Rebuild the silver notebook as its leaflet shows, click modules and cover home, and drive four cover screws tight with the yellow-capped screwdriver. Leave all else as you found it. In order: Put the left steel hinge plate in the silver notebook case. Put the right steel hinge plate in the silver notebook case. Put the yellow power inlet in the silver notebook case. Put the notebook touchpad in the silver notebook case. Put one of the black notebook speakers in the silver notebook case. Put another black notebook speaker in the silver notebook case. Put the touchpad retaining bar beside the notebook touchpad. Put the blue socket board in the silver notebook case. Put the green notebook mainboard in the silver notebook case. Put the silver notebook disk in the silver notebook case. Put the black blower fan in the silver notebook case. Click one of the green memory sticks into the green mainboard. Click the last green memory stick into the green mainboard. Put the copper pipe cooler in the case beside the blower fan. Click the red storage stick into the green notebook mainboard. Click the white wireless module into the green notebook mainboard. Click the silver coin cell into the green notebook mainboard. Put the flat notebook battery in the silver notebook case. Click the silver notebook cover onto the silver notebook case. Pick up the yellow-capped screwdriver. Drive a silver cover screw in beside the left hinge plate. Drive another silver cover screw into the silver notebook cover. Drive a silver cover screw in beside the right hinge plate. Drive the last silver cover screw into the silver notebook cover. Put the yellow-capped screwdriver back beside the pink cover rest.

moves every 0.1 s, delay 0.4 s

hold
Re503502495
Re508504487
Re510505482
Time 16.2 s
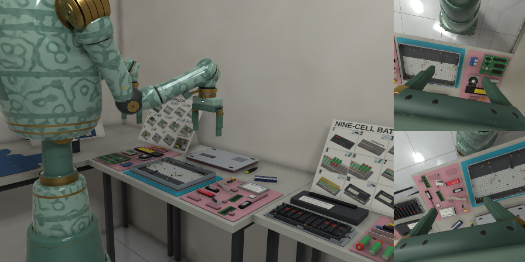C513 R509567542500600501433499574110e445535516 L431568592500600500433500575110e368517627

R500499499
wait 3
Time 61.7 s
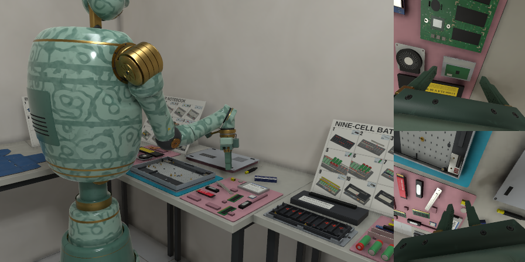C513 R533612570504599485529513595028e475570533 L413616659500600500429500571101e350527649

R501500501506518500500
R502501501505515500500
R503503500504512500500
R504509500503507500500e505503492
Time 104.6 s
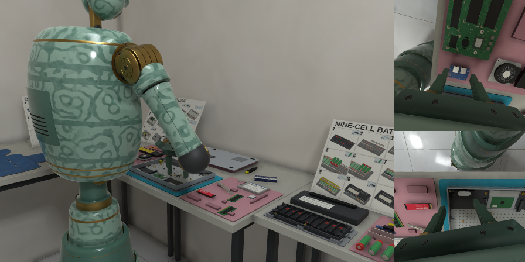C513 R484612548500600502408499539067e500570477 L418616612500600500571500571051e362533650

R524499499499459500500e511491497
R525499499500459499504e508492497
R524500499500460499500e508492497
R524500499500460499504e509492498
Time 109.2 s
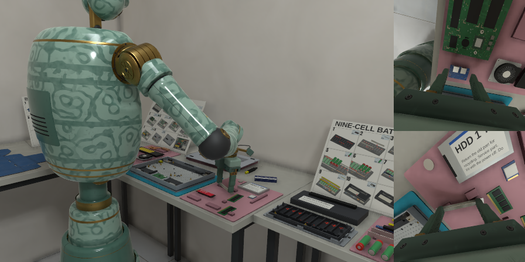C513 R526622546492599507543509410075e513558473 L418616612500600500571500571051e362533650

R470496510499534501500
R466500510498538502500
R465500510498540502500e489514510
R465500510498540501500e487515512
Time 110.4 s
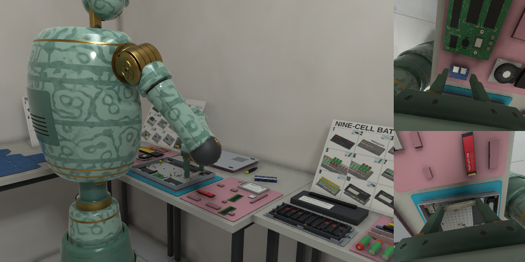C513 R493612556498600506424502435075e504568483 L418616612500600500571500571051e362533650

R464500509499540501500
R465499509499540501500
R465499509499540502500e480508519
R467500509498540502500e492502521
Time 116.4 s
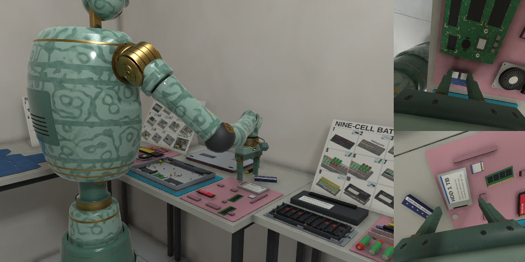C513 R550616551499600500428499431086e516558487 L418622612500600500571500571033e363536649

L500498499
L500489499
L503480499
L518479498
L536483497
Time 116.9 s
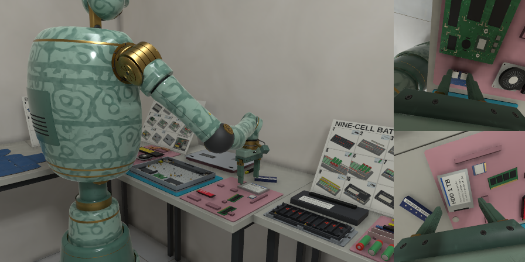C513 R550616551500600500428500431086e516558487 L418622612500600500571500571033e363536649

L549490496500501501500
L554496496
L553498495500501500500
L548499496500501499500
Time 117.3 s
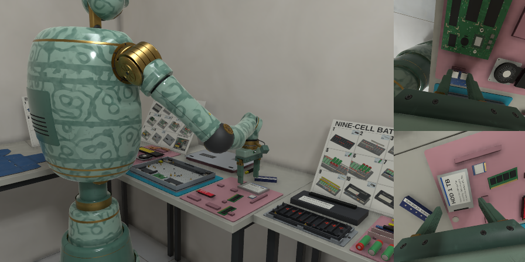C513 R549616551500600500428500431086e516558487 L423615612500600500571500571033e369534650

L532505497
L517511498
L506509499
L501503500
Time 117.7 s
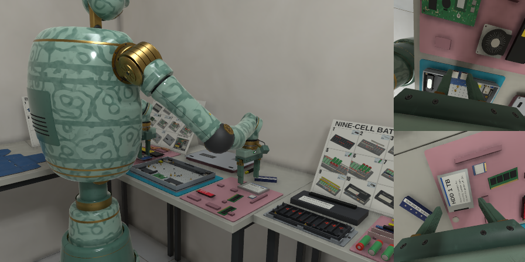C513 R550616551500600500428500431086e516558487 L445613610499600500572501570033e390536648

hold
R500500500
hold
hold
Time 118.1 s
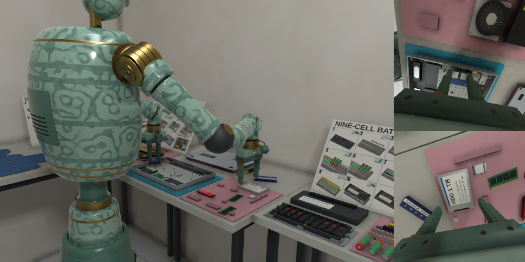C513 R550616551500600500428500431086e516558487 L452616609500600500572500570033e393538646

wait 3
L499504500
L498509500501500501500
L498510500
L499508500
L500506499
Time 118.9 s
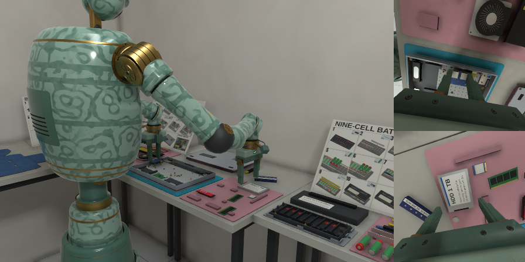C513 R550616551500600500428500431086e516558487 L451618609499600500572500570033e393538646

L500504500
L500502500
hold
hold
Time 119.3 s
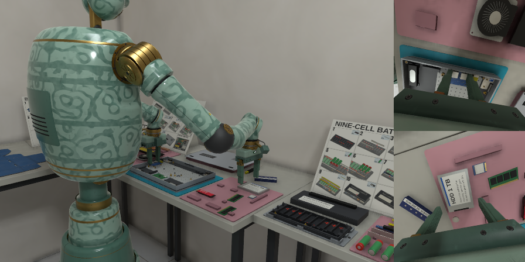C513 R550616551500600500428500431086e516558487 L451621609499600501572500570033e394540644

L500500500500500500510
L500500500500500500504
hold
hold
hold
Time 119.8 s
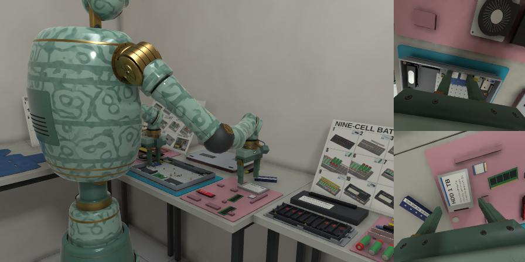C513 R550616551500600500428500431086e516558487 L451621609499600501572500570043e394540644

hold
L499489499
L497479500500499500504
L490477505500492500500
L479484511500483500510
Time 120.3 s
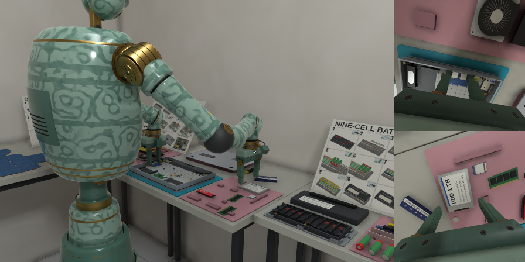C513 R550616551500600500428500431086e516558487 L451621609499600501572500570037e394540644

L467492517500474500500
L457497522500466500509
L452500524500462500500
L450500525500460500510
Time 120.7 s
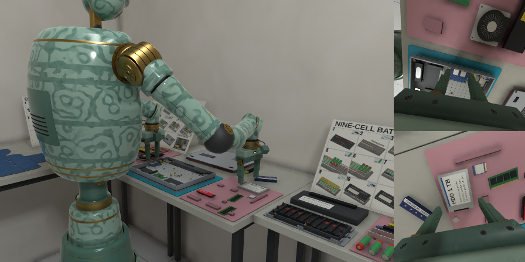C513 R550617551500600500428500431086e516558487 L445613612499600501559500581051e389535648

L450500525500461500500
L450500526500460500510
L450500526500460500500
L451500525500461500508
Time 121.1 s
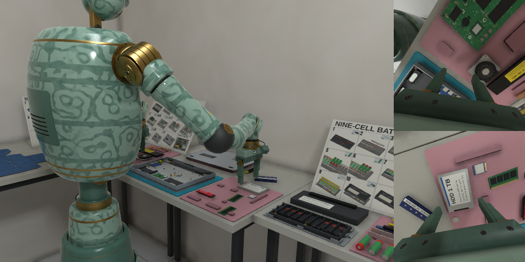C513 R550616551500600500428500431086e516558487 L428613621500600501515500599070e367532651

L454500523500463499500
L460501520500467499500
L473506514500478500500
L486511508500490500500
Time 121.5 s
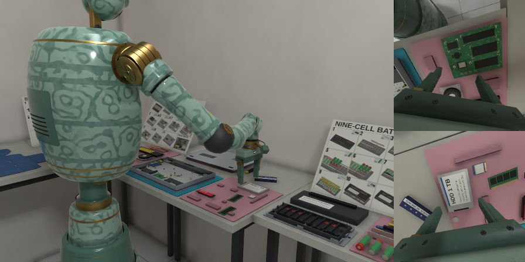C513 R550616551500600500428500431086e516558487 L407613632500600500457500590088e344525648

L494509503500497500500
hold
hold
hold
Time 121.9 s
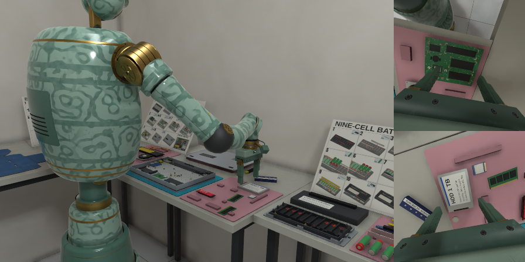C513 R550616551500600500428500431086e516558487 L395615639500600500429500571088e334521644

hold
hold
hold
hold
hold
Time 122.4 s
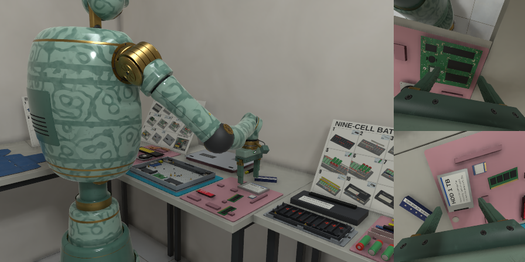C513 R550616551500600500428500431086e516558487 L395616639500600500429500570088e334521644

L501507499500500500491
L501514499
L500515499
L499511499
L500505500
L500502500
hold
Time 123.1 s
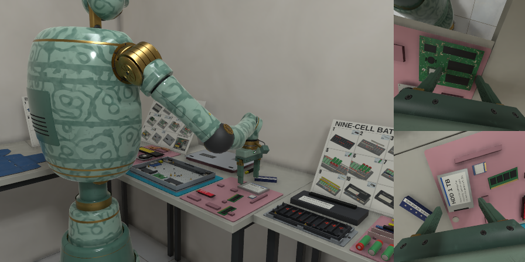C513 R550616551500600500428500431086e516558487 L395620639500600500429500570079e336523644

hold
L500499499500500500460
L500499499500500500460
L500499500500500500490
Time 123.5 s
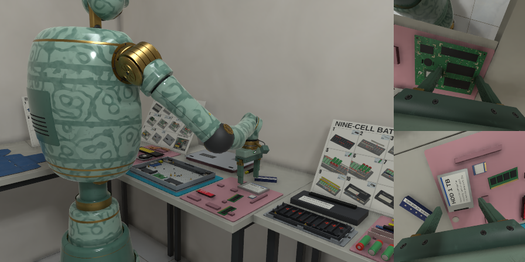C513 R550616551500600500428500431086e516558487 L395622639500600500429500570079e336524644

L500499500500500500490
L500499500500500500490
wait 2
L500489499
L503478498
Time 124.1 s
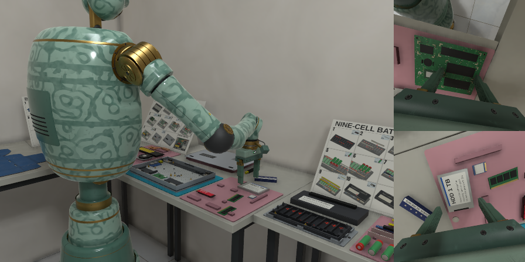C513 R550616551500600500428500431086e516558487 L395622639500600500429500570071e336524644

L518477491
L536484482e527507512
L548492476
L552497475500501501500
L552499474499501500500
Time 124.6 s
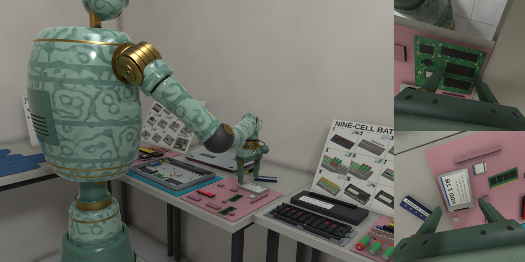C513 R549616551500600500428500431086e516558487 L398615637501600500429500570071e336522645

L552499474
L552499474
L552499474
L552499474500501500500
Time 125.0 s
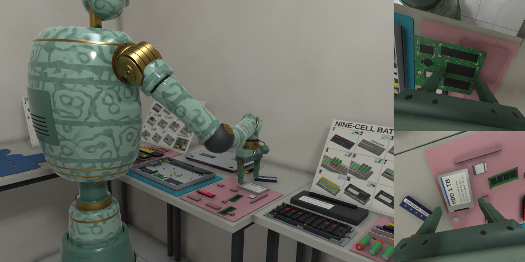C513 R550616551500600500428500431086e516558487 L421614626499600500430500571071e356530650

L552499474
L552498474
L552498475
L549499476
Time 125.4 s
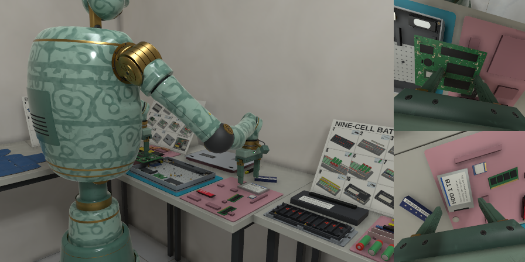C513 R550616551500600500428500431086e516558487 L443614614499600500430499572071e380536649

L544500478
L531505484
L517510492
L505508497
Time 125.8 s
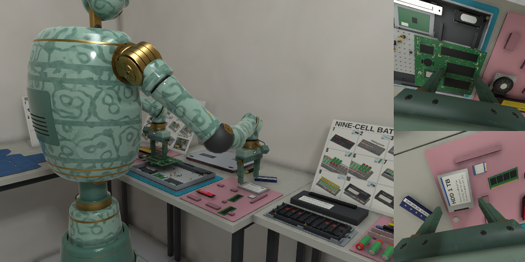C513 R550616551500600500428500431086e516558487 L462614605499600500430499572071e403539641

L500503500
L499500500499501500500
hold
L500499500500500500500
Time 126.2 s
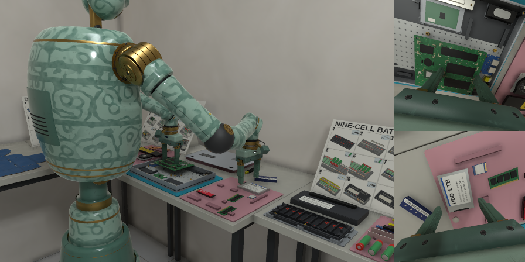C513 R550616551500600500428500431086e516558487 L471617600499600500430499572071e411542635

hold
hold
hold
hold
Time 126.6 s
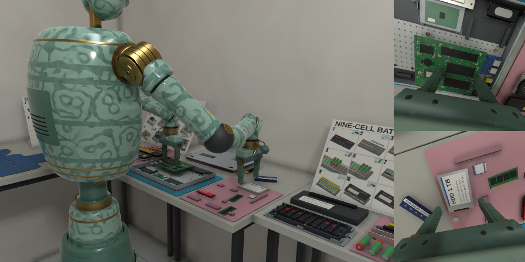C513 R550616551500600500428500431086e516558487 L471617600499600500431500572071e411542635

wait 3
L500504500
L500509500501499499500
L499509500
L499507500
L500506500
L500504500
L500502500
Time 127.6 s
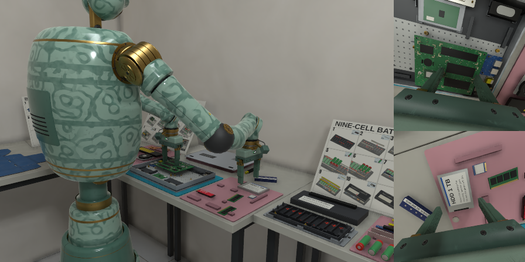C513 R550616551500600500428500431086e516558487 L471619601500600501430499571071e410543634

hold
hold
L500501500500500500510
L500501500500500500504
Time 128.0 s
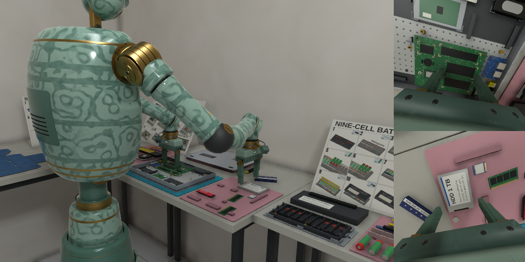C513 R550616551500600500428500431086e516558487 L471621601500600500430500572071e410544634

hold
hold
hold
hold
R500507499500500500490 L499492500
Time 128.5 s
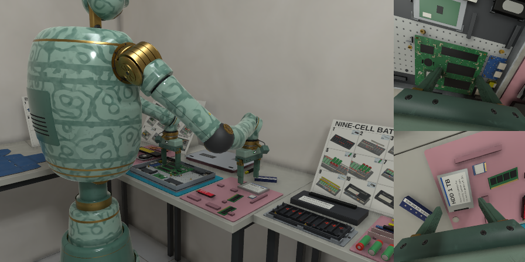C513 R550616551500600500428500431086e516558487 L471621601500600500430500572075e410544634

R500515499 L498483501
R500515499 L490477509
R500511499 L480479519
L471486529
R499501500500500500460 L466495534
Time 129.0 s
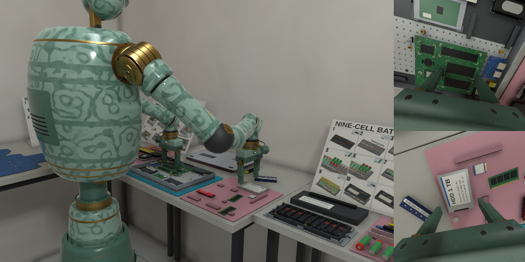C513 R550620551500600500428500431076e515559488 L471618601500600501430500572075e410543635

R500499500500500500460 L464499536500499501500
R500500500500500500490 L463500536
R500499500500500500490 L463500536500499500500
R500499500500500500490 L464500536
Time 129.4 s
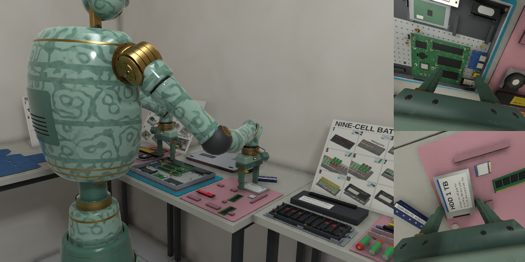C513 R550623551500600500428500431069e514560488 L460612612501600500430500571075e398538644

L466500534
L470501530
L480507520
L489511510
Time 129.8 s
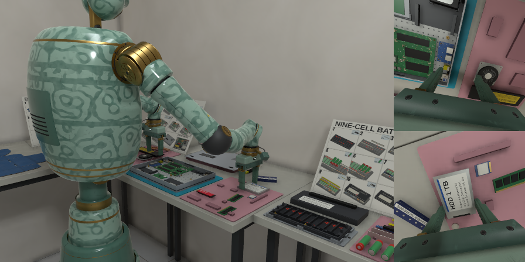C513 R550623551500600500428499431069e515560488 L445612627501600500429500571075e379535650

L496508503
L499503501
hold
hold
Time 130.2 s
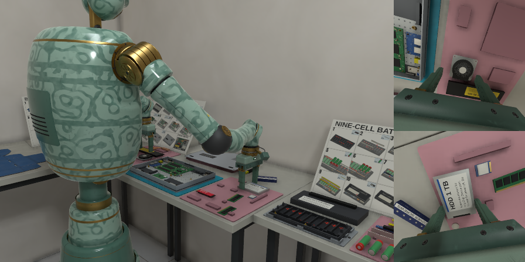C513 R550623551500600500428500431069e515560488 L437614636500600500429500571075e370533650

hold
hold
hold
R499499500
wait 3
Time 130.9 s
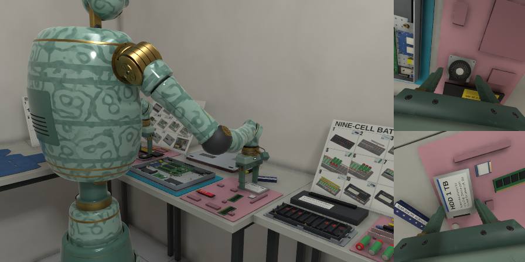C513 R550623551500600500428500431069e515560488 L436616637500600500429500570075e370534650

R500490499
R498480500
R488474502
R476474504
R462483506
R453494507
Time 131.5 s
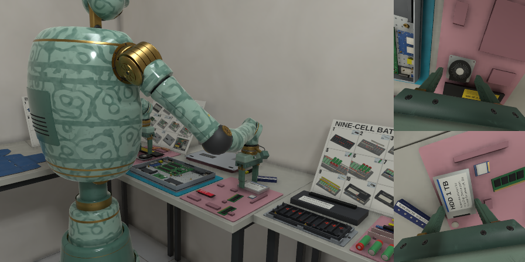C513 R550619551500600500428500431069e515559487 L436616637500600500429500570075e370534650

R448500508
R447500509e488512501
R447500509
R447501508
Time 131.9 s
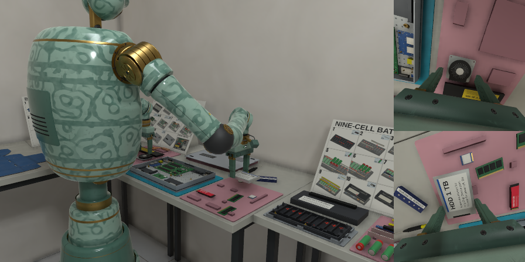C513 R533612554500600500428500431069e515559484 L436616637500600500429500570075e370534650

R448500508
R447500509500499501500
R447500509
R448500508e484514515
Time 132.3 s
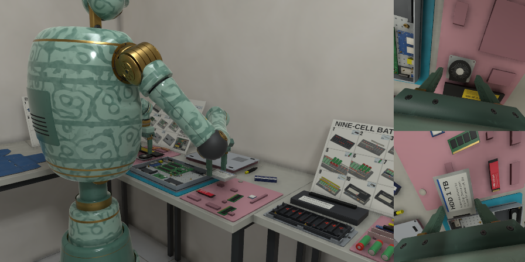C513 R511612557500600500428500431069e510564485 L436616637500600500429500570075e370534650

R452500507e483514515
R457501507
R471505505
R485510502
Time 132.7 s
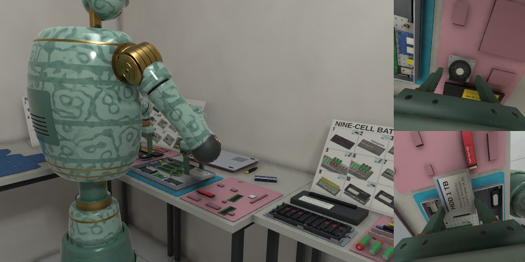C513 R492612561500600500428499430069e505568490 L436616637500600500429500571075e370534650

R494508500
R498503500
hold
hold
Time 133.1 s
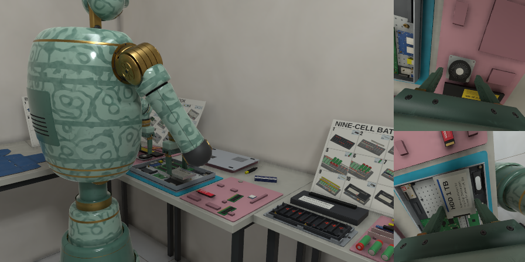C513 R479614563499600499428499430069e499572495 L436616637500600500429500570075e370534650

hold
hold
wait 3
R501503500
R502507500
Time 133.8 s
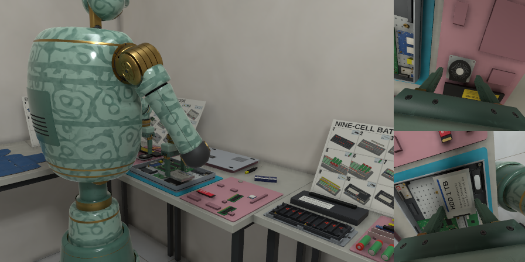C513 R478615563499600499428499430069e499573495 L436616637500600500429500570075e370534650

R501508500
R500508500
R500507499
R500505499
R500503499
R500503500
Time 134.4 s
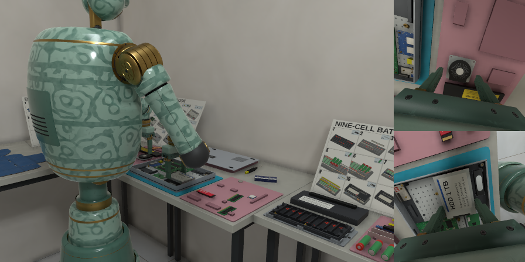C513 R479618563499600499428499430069e498573494 L436616637500600500429500570075e370534650

R500503500
hold
R500500499
hold
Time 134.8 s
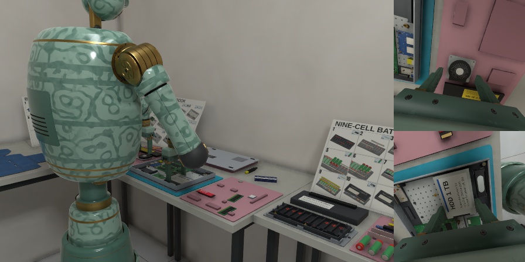C513 R479620563500600499428499430069e497574494 L436616637500600500429500570075e370534650

hold
R500500499500500500510
R500500499500500500503
hold
hold
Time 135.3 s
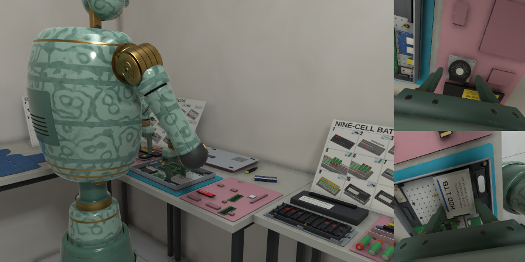C513 R479620563499600500428499430069e497574493 L436616637500600500429500570075e370534650

hold
hold
R500490500 L499507500500500500489
R501480499500501500500 L499515500
